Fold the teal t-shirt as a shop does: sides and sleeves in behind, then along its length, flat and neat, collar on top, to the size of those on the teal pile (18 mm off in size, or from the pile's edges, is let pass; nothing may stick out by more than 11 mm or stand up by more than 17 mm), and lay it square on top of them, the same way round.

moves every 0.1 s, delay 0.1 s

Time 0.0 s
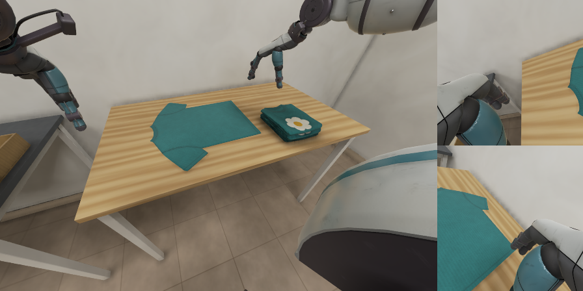C543 R554556414500600500431500573119t521486652i530630654m506630655e648486312 L409550337500600500569500427119t522514652i530370654m506370654e368525222 E456543

hold
B500498496
B501492485
B502485470
B503478456
B504472446
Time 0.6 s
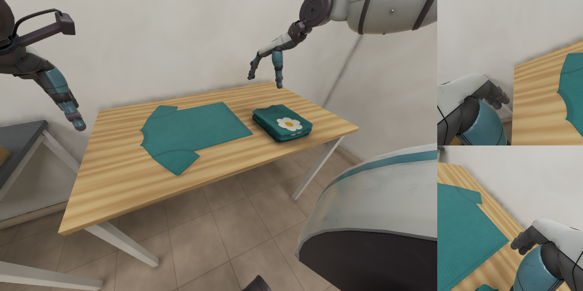C543 R554556414501600501431500573119t521486652i530630654m506630655e648486312 L409550337501600501569500427119t522514652i530370654m506370654e369525223 E456543

B504469439
B504467435
B504468436
B503470440
B503474448
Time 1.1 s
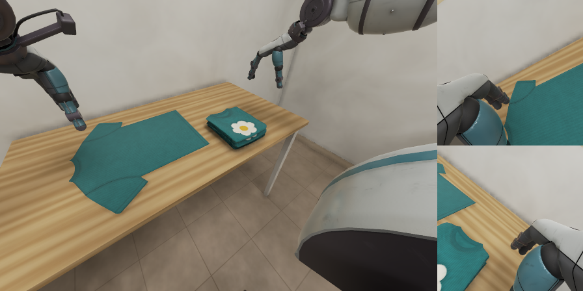C543 R554557414500600500431500572119t521486652i530630654m506630655e648486311 L409550337500600500569500427119t522514652i530370654m506370654e368525222 E456543

B503479459
B502486472
B501494487
hold
hold
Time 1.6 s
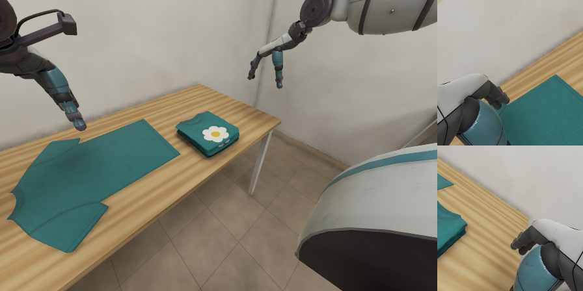C543 R554557414500600500431499572119t521486652i530630654m506630655e648486312 L409550337500600500569500427119t522514652i530370654m506370654e368525222 E456543

hold
hold
hold
hold
hold
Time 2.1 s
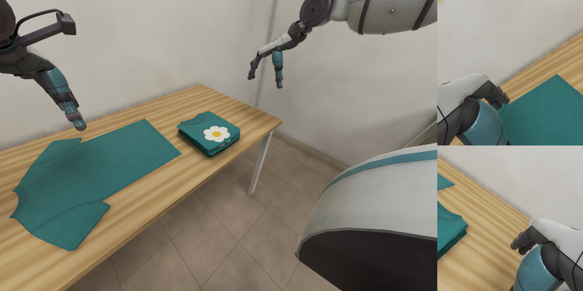C543 R554556414500600500431500573119t521486652i530630654m506630655e648486312 L409550337500600500569500427119t522514652i530370654m506370654e368525222 E456543

hold
hold
E501500
E514499
E542498
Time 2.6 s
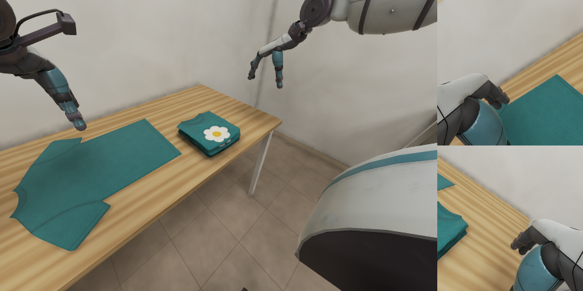C543 R556556413500600500432500573119t521486652i530630654m506630655e649486310 L411550338500600500568500427119t522514652i530370654m506370654e368525224 E457543

E575497
E600496
E607496
E592497
E561498
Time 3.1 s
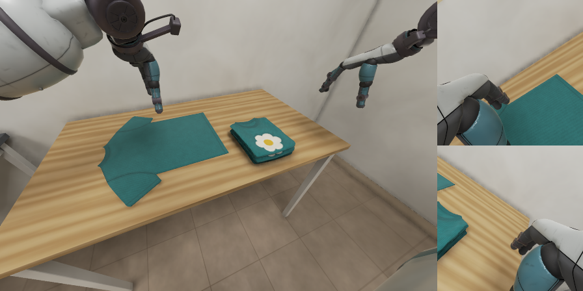C542 R633557370500600500472500596119t521486652i530630654m506630655e669486236 L469551368500600500528500404119t522514652i530370654m506370654e380526286 E484542

hold
hold
hold
hold
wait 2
R487500500t500501500i500499500m500499500 L496502495t500499500i500501500m500501500
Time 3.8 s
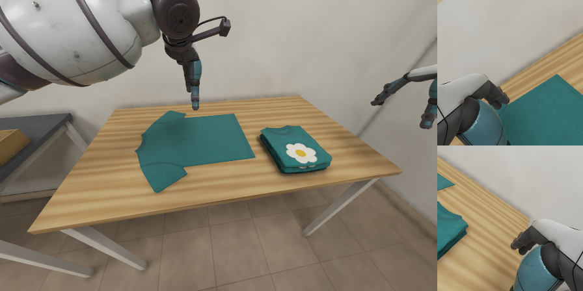C542 R648557355500600500483500599119t521486652i530630654m506630655e669486218 L485551371500600500517500401119t522514652i530370654m506370654e387526299 E490542

R474499501t500504501i500496501m500495500 L493504489t500496501i500504501m500505500
R465499501t500508501i500493501m500492500 L489505486t500493501i500507501m500508500
R463499501t500510501i500491501m500490500 L488505485t500490501i500509501m500510500
R461500502t500510500i500490500m500489500e492484510 L489506484t500489500i500510500m500511500
R459501502501500500500t500510500i500490500m500489500 L489507483t500489500i500510500m500511500
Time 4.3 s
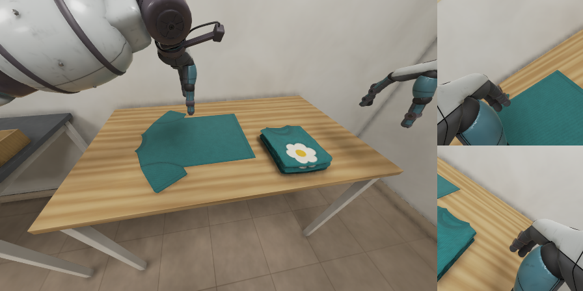C542 R632557356501600500483500599103t522496653i530620655m506620654e666480223 L480553365500600500517500401103t522504653i530380655m506380654e381528294 E490542

R457501502t500510500i500490500m500489500 L488507482500500500500t499490500i500510500m500511500
R456501502t500511500i500490500m500490500 L487508482t499490500i500510500m500510500
R455502502t500511500i500490500m500490500e486480518 L487509481500500500500t500489500i500511500m500511500
R454504502501501501500t500511500i500490500m500489500e483477520 L487510481t500489500i500510500m500511500e484503485
R454504502t500510500i500489500m500489500e483479521 L486510481t500490500i500510500m500511500
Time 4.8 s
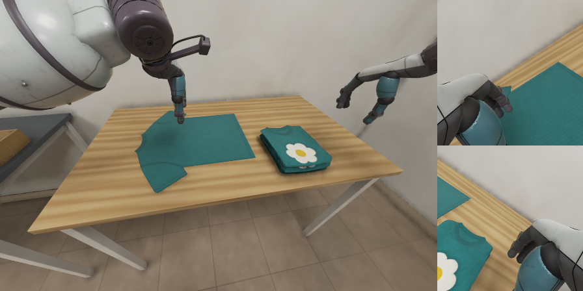C542 R608558357501600501483499599070t522513653i530603655m506603654e659469232 L473557355500600501517501401069t521487653i530397655m506397654e372531287 E490542

R454504502t500509500i500489500m500489500e482480523 L487510481500500500500t500491500i500510500m500511500
R455506502501500500500t500509500i500494500m500495500 L487511481t500491500i500506500m500505500
R456507503t500507500i500495500m500495500 L487512482500500500500t500493500i500506500m500505500
R457508502t500502500i500496500m500496500 L488513482t500498500i500504500m500503500
R459509502501500501500t500498500i500498500m500499500 L488513482500500500500t500501500i500502500m500501500
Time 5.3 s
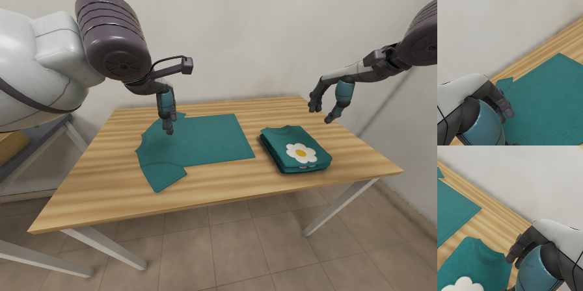C542 R583561358501600502483498599044t522526653i530591655m506591655e648459246 L466563345500600502517502401044t521474653i530410655m506410654e364535278 E490542

R461510502t500505499i500495499m500498499e487496528 L489513483501500501500t501495499i500505499m500502499
R462512502t500501500i500499500m500499500e496509531 L489515484t500499500i500501500m500501500
R465512502501500501500t500501500i500499500m500499500e496510530 L490515485t500498500i500502500
R467513503t500500501i500502500e489504529 L491515485i500498500
R468514502i500501500 L491515486i500499500
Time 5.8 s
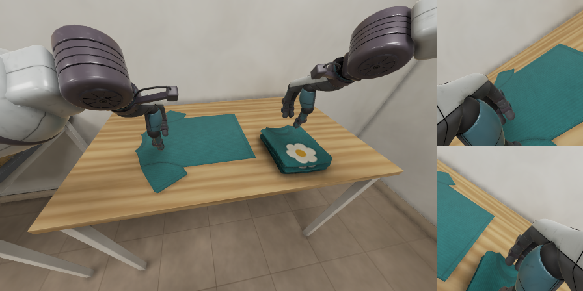C542 R563567359500600503484497599040t522527653i530587655m506588654e641459262 L460571336499600503517503402039t521472653i530413655m506412654e357539269 E490542

R470516501501500500500t500501500e492510530 L491516487
R474516501e500519529 L492516488
R478516502e496516527 L494516489501500500500
R480517502501500501500 L495516490
R480517501 L494516491
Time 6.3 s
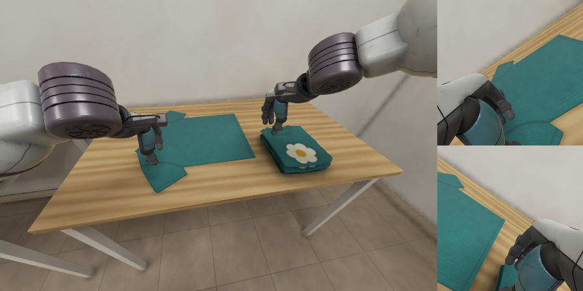C542 R548576360500600503484497599040t522528653i530588655m506588654e637465278 L456579329499600504517504402040t521472653i530412655m506412654e352543262 E490542

R482518501 L494516492e494505489
R485518501e495515522 L495516493e494504489
R488518501e503524521 L496515494
R491518501501500500500e501521519 L498515494500501500500
R492518501 L498514495
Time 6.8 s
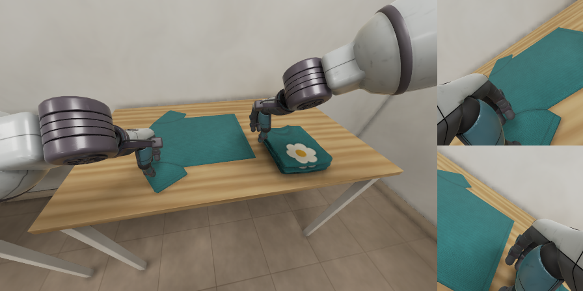C542 R540586360500600504484496599040t522528653i530588655m506588654e634473289 L454588325499600504517504401040t521472653i530412655m506412654e350546257 E490542

R492517501 L497513495501500500500
R493516501 L497513496
R496515501 L499513497
R498514500 L500511498
R498512500501500501500 L500509498
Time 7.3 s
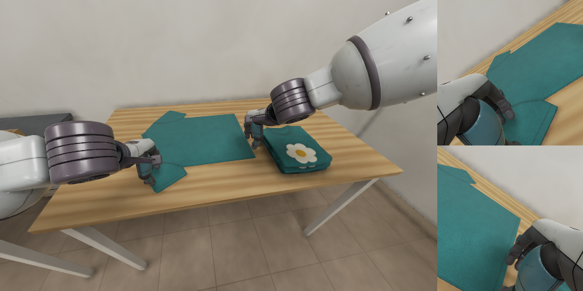C542 R536595360500600504484496599040t522528653i530588655m506588654e631477296 L453595323499600505516505401040t521472653i530412655m506412654e349550254 E490542

R498507500 L500505499
hold
hold
hold
R500505500 L500505500
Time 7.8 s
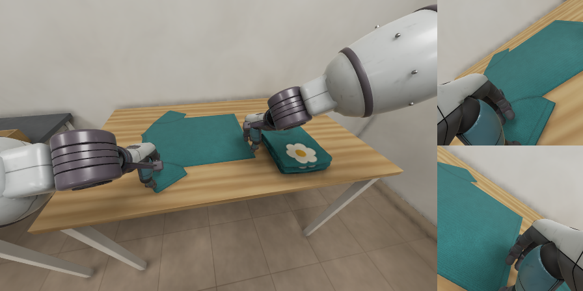C542 R536597360499600505483495598040t522528653i530588655m506588654e632479297 L453597323499600505516505401040t521472653i530412655m506412654e349551253 E490542

R500511499 L500510499
R499514499 L500512499
R499513499 L500512499
R499512498 L500511500e501502500
R499512498 L500510500
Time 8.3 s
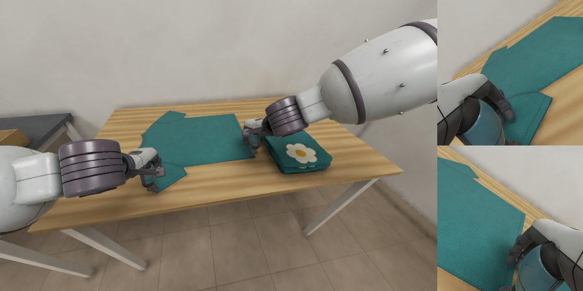C542 R535603360499600505483495598040t522528653i530588655m506588654e631483300 L453603323499600505516505401040t521472653i530412655m506412654e349553253 E490542

R500509499 L501508499
R500505500 L500506499
R500504500 L500504500
R500504500 L500504500t500501500
hold
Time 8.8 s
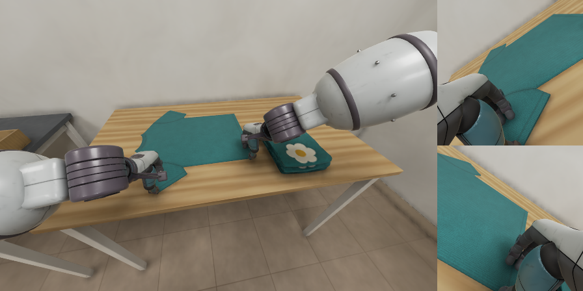C542 R535606359499600505483495598039t521528653i530588655m506588654e631486302 L453605323500600505516505401039t521471653i530412655m506412654e349554253 E490542

hold
R500502502t500501500i500498500m500499500 L499504502t500500501i500502500m500502500
R500502503t500505499i500496499 L499504503t501497500i500504500
R500502504t501517497i500489498m500495499 L499503503t502484497i500511498m500505499
R500502504t502528492i500483495m500491497 L499503504t503471492i500518495m500509497
R499501504t503530490i500481494m500489496 L499503504t503469490i500520494m500511497
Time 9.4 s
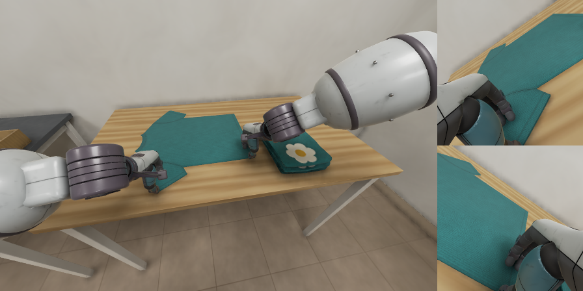C542 R535607360499600505483495598024t522538651i530580653m506585654e630486303 L453605323500600504516504401024t522462652i530420654m506416654e349555253 E490542

R499500503t502521493i500486496m500491498 L499500503t502479492i500514495m500510497
R500499502i500490498m500494499 L500499502t501487496i500511497m500507499
R500499502t502513495i499488497m500495500 L500499503t501486495i499512496m500505499
R500500503t502515494i499486495m500495499 L499500503t501485495i499514496m500504500
R499500503t502516494i500485495m500495500 L499500503t502484494i499516495m500505500
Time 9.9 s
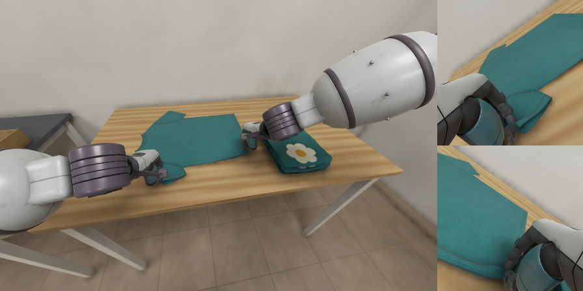C542 R535607362499600505483495598000t523554648i530572652m506573651e630486303 L453605325499600505516505401000t523446648i530428652m506428651e349555253 E490542

R499500503t502517493i500484494m500495499 L500500503t502483493i500517494
R499500503t502517493i500483494m500496500 L500500503t502482492i500518493m500504499
R500500503t502518492i499482493m500496499 L500501503t502481492i500519493m500504499
R500500503t502519492 L499501503
Ri499481493m500497499
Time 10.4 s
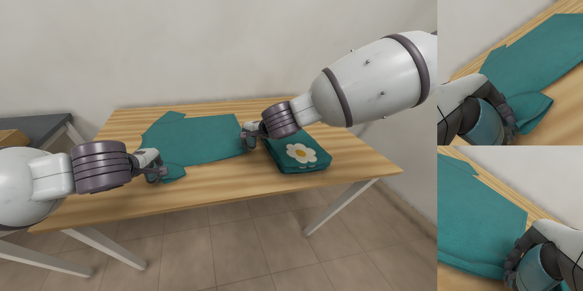C542 R534607363499600505483495598000t523554649i530572653m506567651e629485304 L452605327499600505516505401000t523446649i529428653m506434651e349555253 E490542

Ri499482494 Lt502483493i500518493
Ri499481493m501497499 Lt502481492i500519493m500503499
Rt502521491i500480492m501496499 Lt502479491i499521492
Lm500503499
Rt502522490i500480492 Lt502478490i498521491m501504499
R500500501t502522490i498479492m500496498 Li499522491
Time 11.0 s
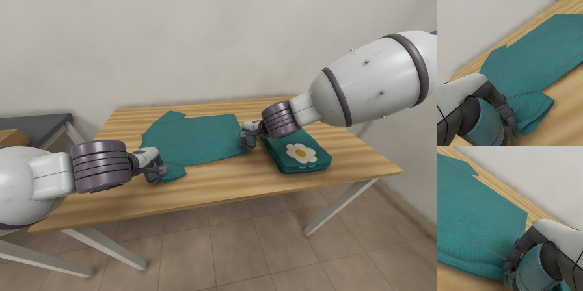C542 R534607364499600505483495598000t523554650i531571654m507566651e629485304 L452605327499600505516505401000t522446650i529429654m506435651e349555253 E490542

L500501500t503477490
Rt502523490
Rm500495498 Lm500505498
Ri499479491 Li501523491
Rt502524489i499478491 Lt504476489
hold
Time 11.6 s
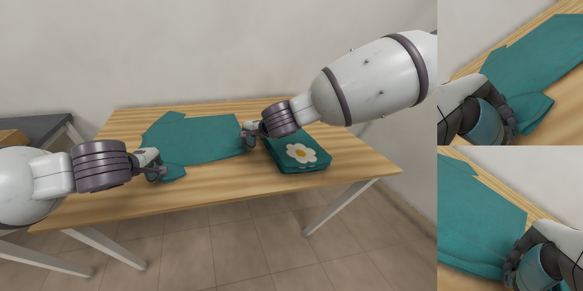C542 R534607364499600505483495598000t523554650i531571654m506565651e629485304 L452605327499600505516505401000t522446650i533431654m506435652e349555253 E490542

Rt502524489 Lm500506498
Li495521491
Lt503476489
Rt502525489
Li497522490
Rm500495498 Lt504475489i498523490m501506497
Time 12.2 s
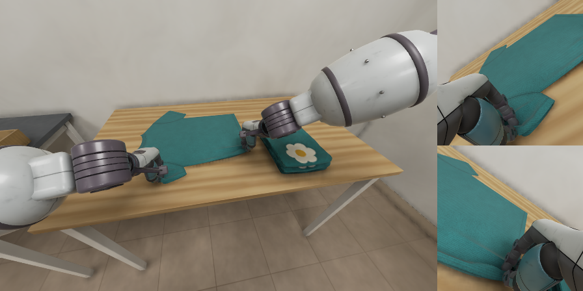C542 R534607364499600505483495598000t523554651i532571655m506565651e629485304 L452605327499600505516505401000t521445650i531431655m505436652e349555253 E490542

R500500500t502525488i497477490 L500498501
R500497501499500499500e501499499 L500492502499500500500
R500495501497500499500m501495498e503500498 L500485504498500500500i491516493m501508497
R499493501497500500500e502501498 L499480505497500500500m501508496
R499492502497500500500e501498498 L499478507496500500500
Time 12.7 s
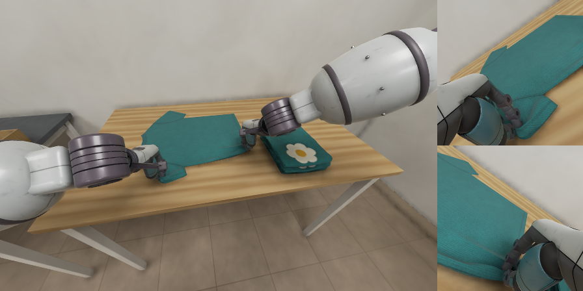C542 R534605364500600503483497599000t523554651i532571655m506564651e630485303 L452601328500600503516503401000t520443650i535436654m505434653e350552255 E490542

R500492503496500499500e498493498 L498478509496500499500t506477489i495520491m501510495
R500492503496500499500e496493498 L498478512496500499500
R500493503496500499500e499496498 L497479514496500499500
R500494504496500500500e501500499 L498481515497500499500t506477489i492514493
R499494505497500500500e502503500 L498483516497500500500
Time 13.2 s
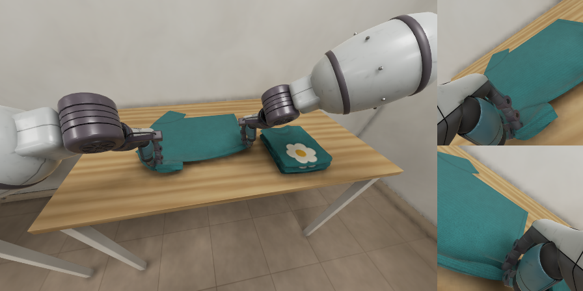C542 R534601365501600496483504599000t523554651i532571655m506564651e629483302 L451589333501600496516496401000t519442650i537440653m505433654e351546259 E490542

R499495504497500500500e501503501 L497486516497500500500
R500497504497500499500e499500501 L497489514497500499500i494516492m502511494
R500497503 L498492511
R500499501499500500500
L500499501m502512494
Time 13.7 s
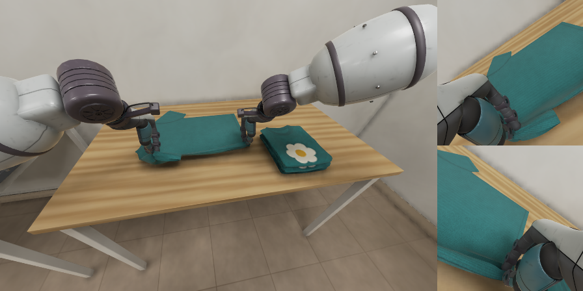C542 R534599367502600492483509598000t523554651i532571655m506564651e629483302 L450583340502600491516491402000t517441649i534438653m505433655e353543263 E490542

hold
hold
hold
hold
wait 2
R500498503496501499500e497499502 L499493507496500500500e503492506
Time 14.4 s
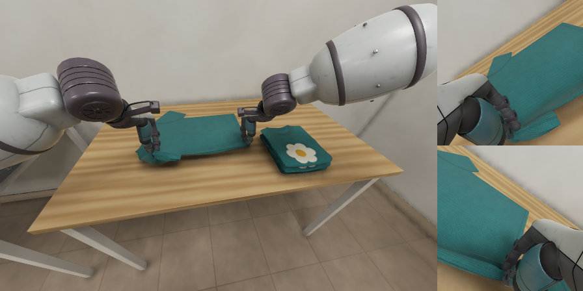C542 R534599367501600491483509598000t523554651i532571655m506564651e629483302 L450583340502600492516492402000t517441649i533438653m505433655e353543263 E490542

R499496506493500498500e496500504 L497487515493500499500
R499495508492500498500e495501505 L497485520492500498500
R498496507491500499500e495503506 L497487520491500498500
R498495508491500499500 L497488521491500499500
R499495508491500499500 L497490521492500499500
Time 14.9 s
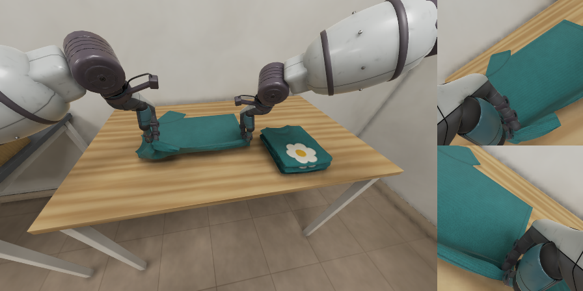C542 R534596370504597477484524596000t523554651i532571655m506564651e626484305 L448576349504597476516476404000t517441649i533438653m505432655e358539271 E490542

R499497509492500499500e492504508 L496492522492500499500
R498498509492500499500e494510510 L496494524492500499500
R498498509491500499500e494512511 L496495525492499499500
R499498509491500499500e493511511 L495497525493499499500
R499499510492500498500e491509511 L496499525493500498500
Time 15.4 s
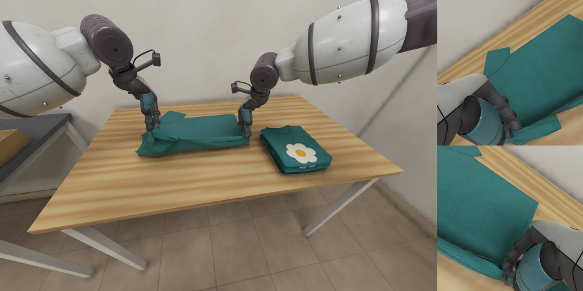C542 R533595374506592461485539591000t523554651i532571655m506564651e622488310 L446573362506592462516461409000t517441649i533438653m505432655e365537280 E490542

R498499510492500498500 L496501525492500498500
R498501510491500499500 L495503526492500499500
R498501511492500499500e490513512 L495506526492500499500
R499502510492500499500e491517513 L496508525492500499500
R498502510492500499500e490517513 L496509525493500499500
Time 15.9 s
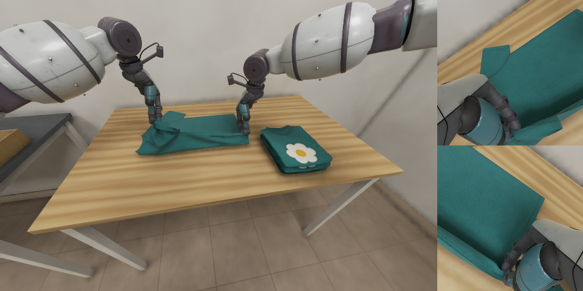C542 R532595379509585448486553584000t523555651i532571655m506564651e617494317 L444575375509584447514446417000t517440649i533438653m505432655e376537291 E490542

R498503511492500499500e486517515 L496511524493500499500
R498505510491500498500e487519514 L496513523492500499500
R498505510491500498500e485518514 L496515523492500499500
R499506509492500499500e486515512 L496516521493500499500
R499503505e492509507 L498511513496500500500
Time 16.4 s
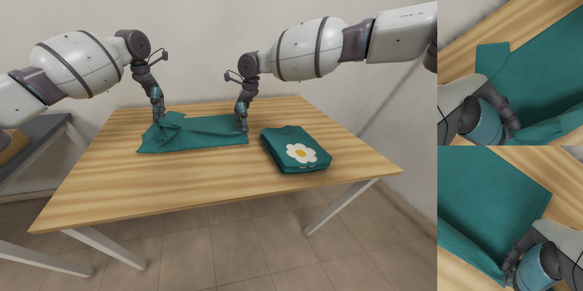C542 R531597384511575435488566574000t523555651i532571655m506564651e609504324 L442582387511575435512434426000t517440649i533438653m505432655e389538301 E490542

R500500501499500500500e498503502
R500499499e499501501
Re500502501
hold
hold
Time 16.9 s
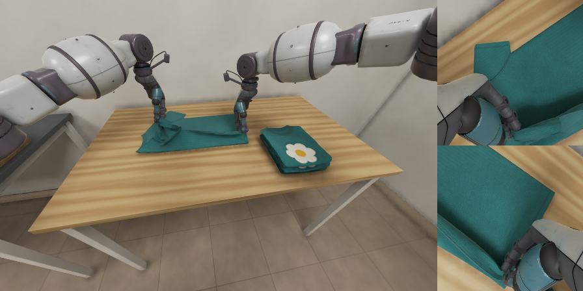C542 R531597385511574434488567573000t523555651i532571655m506564651e609505325 L442583388511575434513434426000t517440649i533438653m505432655e390539302 E490542

hold
hold
hold
hold
R500500498 L500498496
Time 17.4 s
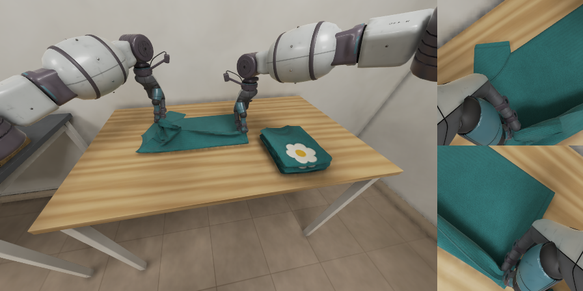C542 R531597385511574434488567573000t523555651i532571655m506564651e609505325 L442583388511575434513434426000t517440649i533438653m505432655e390539302 E490542

R500500497 L500495491
R501499496 L500493486
R501499495 L500493484501500500500
R501500494 L501494482
R501500494 L501494482e485496488
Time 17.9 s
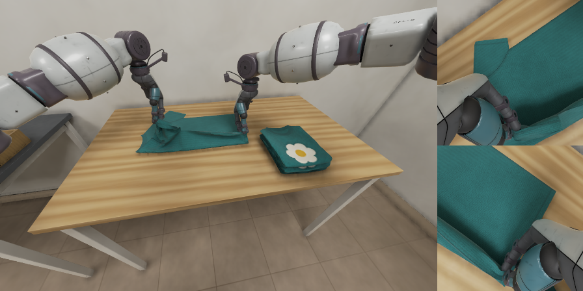C542 R531597382511575434488567574000t523555651i532571655m506564651e611504324 L442580381511576436513435425000t517440649i533438653m505432655e384539298 E490542

R501500494 L501494482501500500500
R501500494 L501495483
R501500495 L502497485
R501501497 L501498488
R500501498 L501499493500500500500
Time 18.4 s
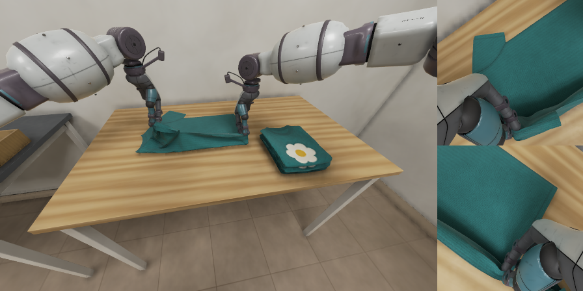C542 R532597380511575434488567574000t523555651i532571655m506564651e613504322 L443577372510577437513436424000t517440649i533438653m505432655e378538293 E490542

hold
hold
hold
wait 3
L500497495501500500500
L500495489503500500500
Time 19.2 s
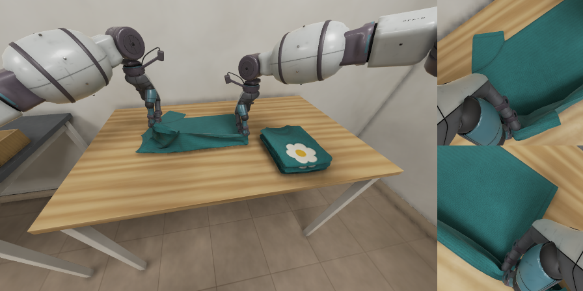C542 R532597379511575434488567573000t523555651i532571655m506564651e613504322 L443577371510577437513436424000t517440649i533438653m505432655e377538292 E490542

L500494484504500501500
L501495481504500501500
L502497479505500500500
L503499478505500500500
L502500478505500501500e484499483
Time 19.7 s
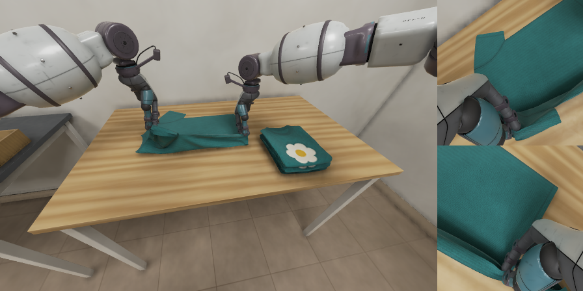C542 R532597379511574434488567573000t523555651i532571655m506564651e613504322 L443575362510582444513443419000t517440649i533438653m505432655e369538284 E490542

L502502478505500501500e484499482
L503504479505500501500
L503506480504500501500
L502506483503500500500
L502505487503500500500
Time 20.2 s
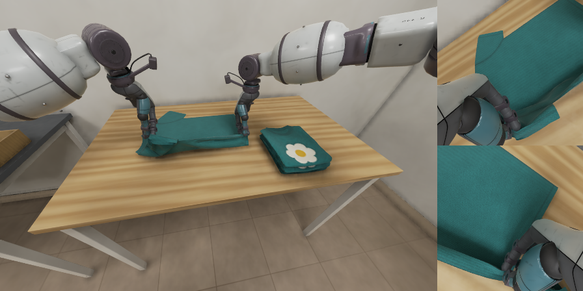C542 R532597379511575434488567573000t523555651i532571655m506564651e613504322 L445577351508587452515451414000t517440649i533438653m505432655e362540276 E490542

L501503492
hold
hold
hold
hold
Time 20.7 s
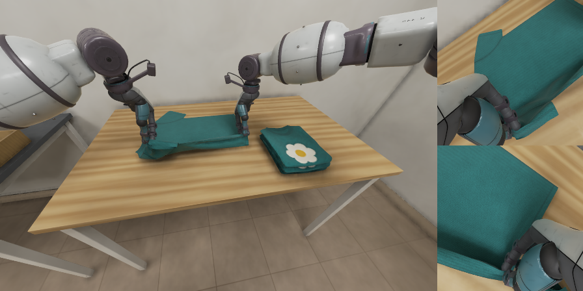C542 R532597379511575434488567573000t523555651i532571655m506564651e613504322 L445578348508588454515453413000t517440649i533438653m505432655e361540274 E490542

L500500500
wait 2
R500501501499500499500 L500504504499500500500
R500501502 L499509508497500499500
R500502502499500500500 L498512511496500499500
R500502502498500500500 L497513513496500499500
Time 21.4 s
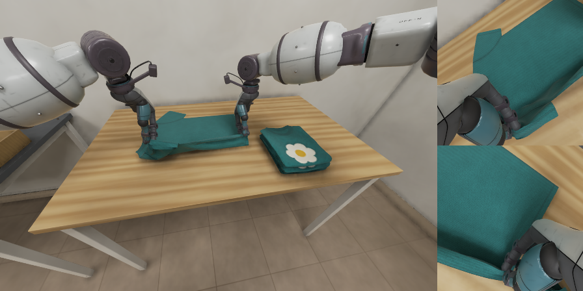C542 R532598380511574434488567573000t523555651i532571655m506564651e612504323 L445581350508587451514450414000t517440649i533438653m505432655e362542276 E490542

R500502502 L498514515495500500500
R499502502498500500500 L498515517495500500500
R500503503 L498514519495500499500e511502513
R500503503498500500500 L497514520494500499500
R500502502 L496513522494500499500
